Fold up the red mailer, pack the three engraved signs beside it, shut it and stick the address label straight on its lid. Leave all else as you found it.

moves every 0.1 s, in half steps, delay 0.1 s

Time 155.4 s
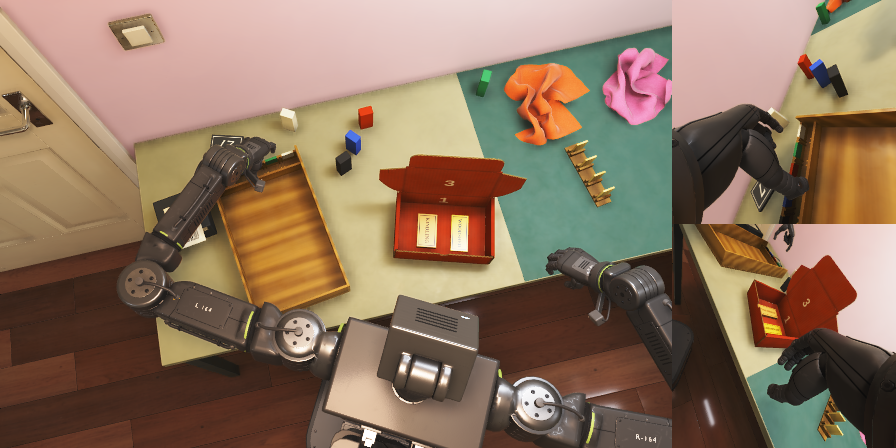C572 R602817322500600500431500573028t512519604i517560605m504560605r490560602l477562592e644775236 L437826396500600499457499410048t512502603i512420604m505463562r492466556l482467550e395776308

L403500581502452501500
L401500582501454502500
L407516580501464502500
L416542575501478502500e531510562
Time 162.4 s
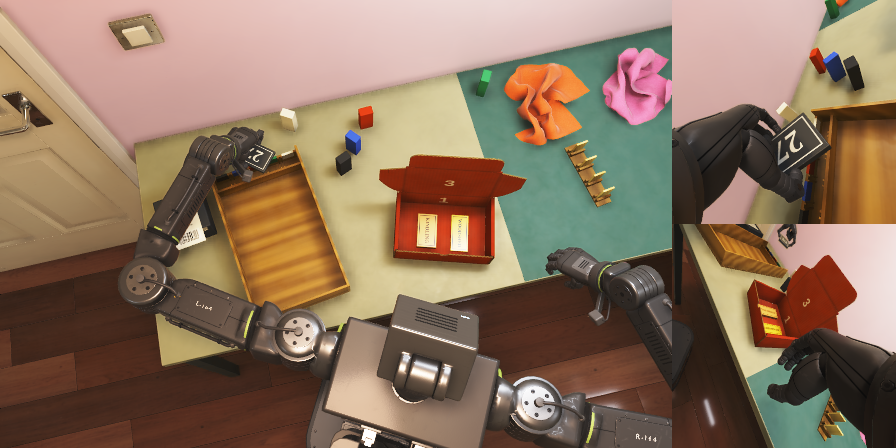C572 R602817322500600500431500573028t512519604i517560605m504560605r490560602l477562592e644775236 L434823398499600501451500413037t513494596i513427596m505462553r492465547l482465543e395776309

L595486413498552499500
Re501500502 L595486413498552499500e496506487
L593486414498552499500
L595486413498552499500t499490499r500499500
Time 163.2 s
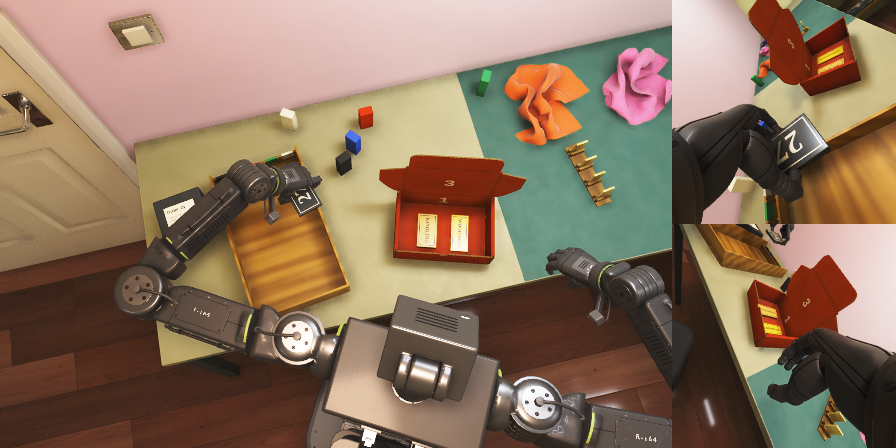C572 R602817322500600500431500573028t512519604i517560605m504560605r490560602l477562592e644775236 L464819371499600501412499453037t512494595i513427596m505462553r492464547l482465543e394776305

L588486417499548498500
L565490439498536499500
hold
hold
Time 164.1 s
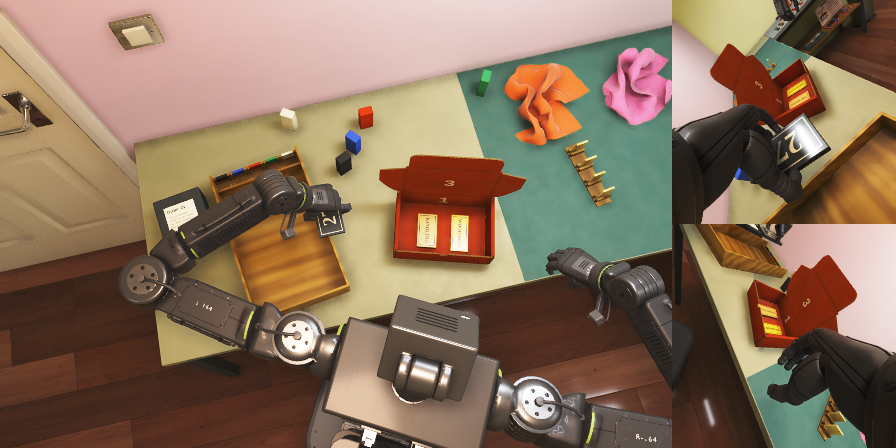C572 R602817322500600500431500573028t512519604i517560605m504560605r490560602l477562592e644775236 L478817358500600500403500477037t512494595i513427596m505462553r492464547l482465543e396775311

B498485519
B497469538
B496457553
B495452558
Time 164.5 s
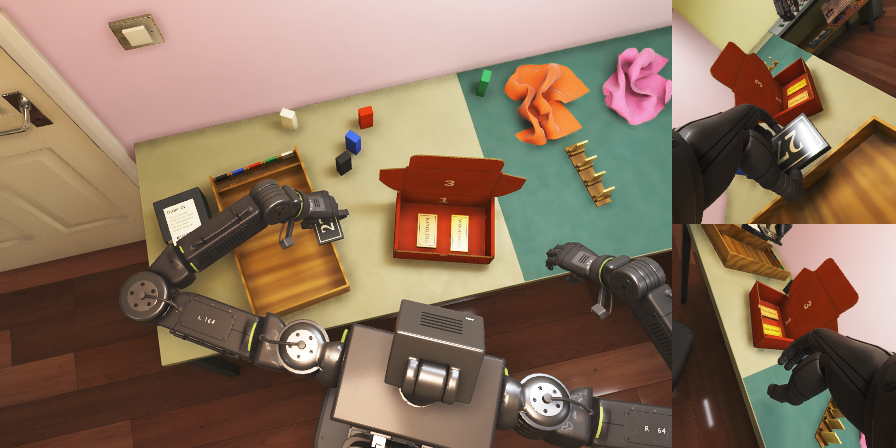C572 R603817325500600500426500568028t512519604i517560605m504560605r490560602l477562592e650775240 L477818353500600500404500471037t513494595i513427596m505462553r492464547l482465543e398775302

B495456553
B496468539
B498485520
hold
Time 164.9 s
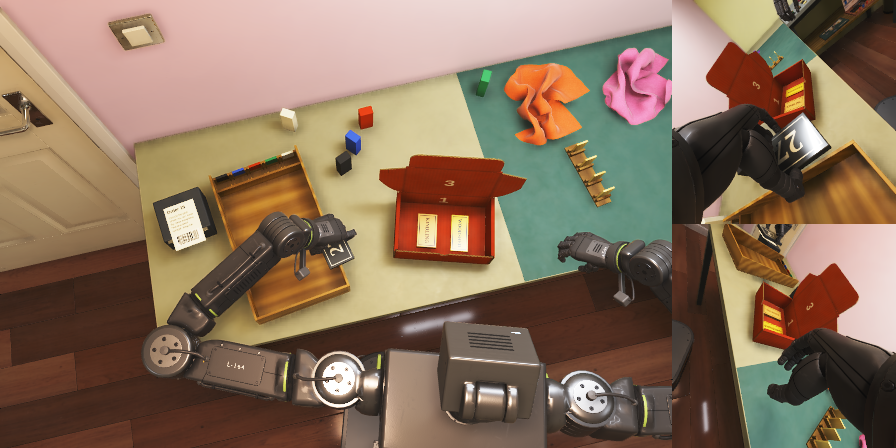C572 R610817330499600500418499557028t512519604i517560605m504560605r490560602l477562592e666775254 L481817340499600500409499458037t513494595i513427596m505462553r492464547l482465543e408775279

hold
hold
hold
hold
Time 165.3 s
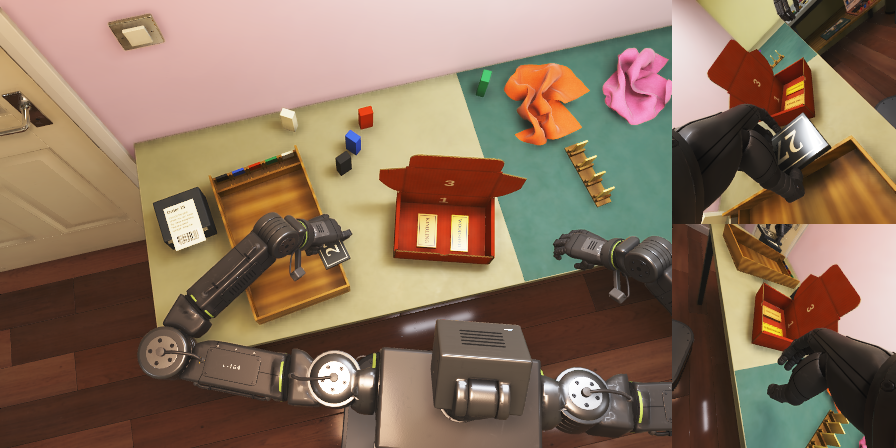C572 R608817331500600500418500557028t512519604i517560605m504560605r490560602l477562592e667775255 L479818341500600500409500458037t513494595i513427596m505462553r492464547l482465543e409775277

hold
Lt499490499i501510498
hold
L500498498
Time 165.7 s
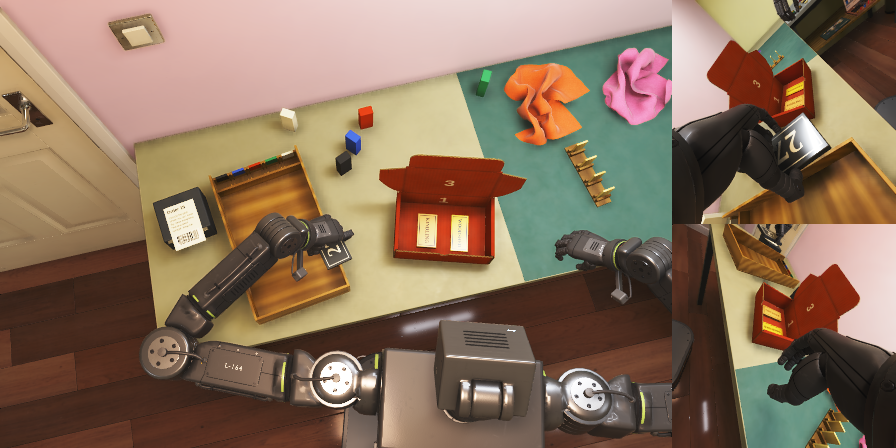C572 R608817330500600500418500557028t512519604i517560605m504560605r490560602l477562592e667775255 L480818341500600500409500458037t513494595i513427596m505462553r492464547l482465543e409775277

hold
hold
L533504513500502500500
L567512528500508500500
L600518540500518500500
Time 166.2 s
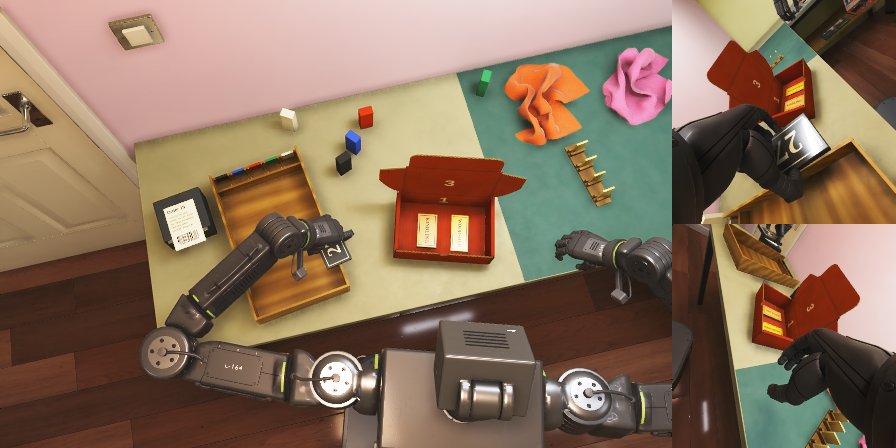C572 R608817330500600500418500557028t512519604i517560605m504560605r490560602l477562592e667775255 L480818341500600500409500458037t512494595i513427596m505462553r492464547l482465543e409775278

L614520543500526500500
L620520540502534500500t502490500
L620520538502536500500
L620520538502538498500e581510626
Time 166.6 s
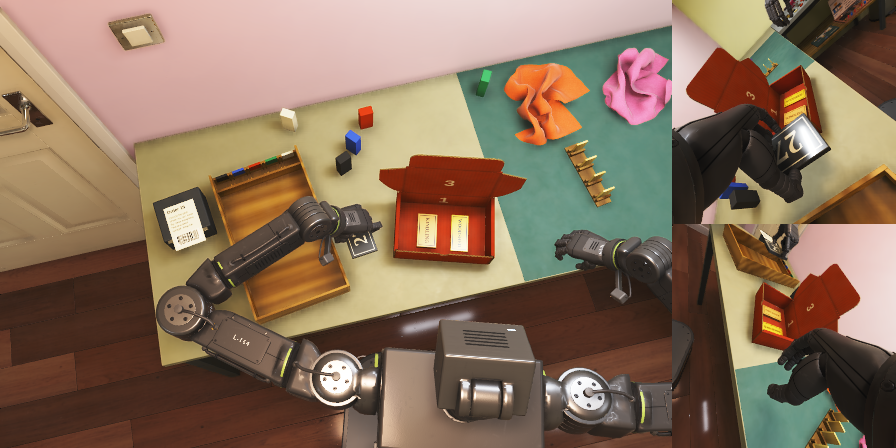C572 R609817330500600500418500557028t512519604i517560605m504560605r490560602l477562592e667775255 L497821348499600499405499470037t512494595i513427596m505462553r492464547l482465543e415777299

L620520540502538498500
L620520540502538498500
L620522540502538500500
L613532537502534500500
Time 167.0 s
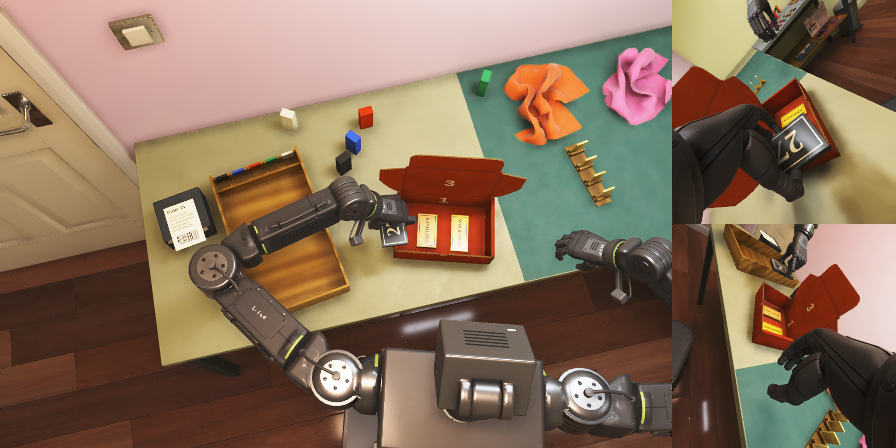C572 R609817330500600500418500557028t512519604i517560605m504560605r490560602l477562592e667775255 L516825355500600500400500491037t513494596i513427596m505462553r492464547l482465543e429779318

L603548533502528500500
L578574525502518498500e578538548
L550598516e557546527
L523614506e533554509
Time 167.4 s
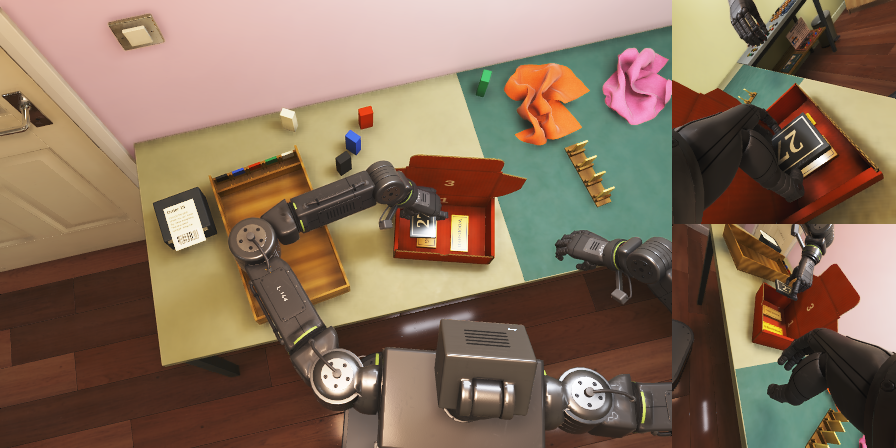C572 R609817330500600500418500557028t512519604i517560605m504560605r490560602l477562592e667775255 L534832361499600500400499508037t513494596i513427596m505462553r492464547l482465543e445784331

L506618501t500490499e522558500
L500598498e514548497
L498570498
L498538498
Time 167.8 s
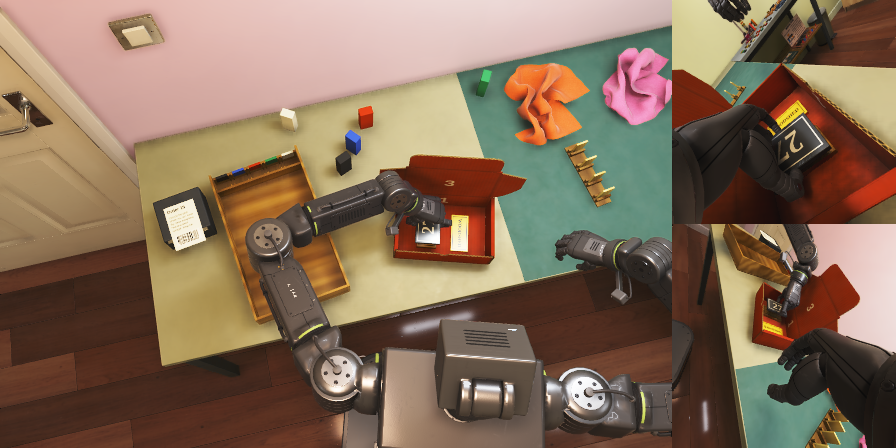C572 R609817330500600500418500557028t512519604i517560605m504560605r490560602l477562592e667775255 L537851362500600500400500509037t513494596i513427596m505462553r492464547l482465543e450792332

L498518498
hold
L498502498
hold
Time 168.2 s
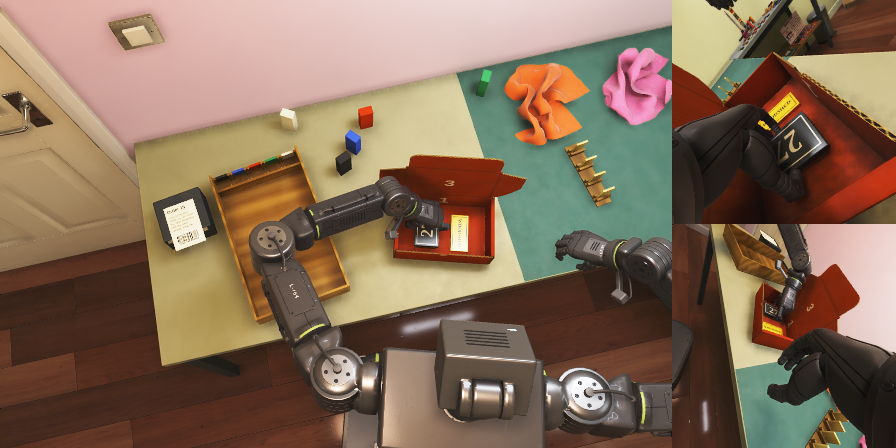C572 R609817330500600500418500557028t512519604i517560605m504560605r490560602l477562592e667775255 L537856362500600500400500509037t513494596i513427596m505462553r492464547l482465543e451795332

hold
L498500498t500495500i501505500
L498496498t500500501i500500501
L498494498t500501501i500499501
L498492498t500501502i500499502
Lt499502503i500499503
